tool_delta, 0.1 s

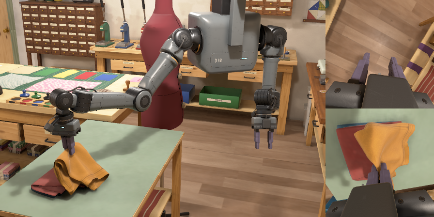R -348 656 1301, 8 100 -1, 97 -8 -25, 7. L 437 706 1463, 1 94 -34, -100 0 -2, 44. Base. Camera 795, 0 35 94, 100 -1 0

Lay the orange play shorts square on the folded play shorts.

R499491502499500500493 L500500500 B500500500
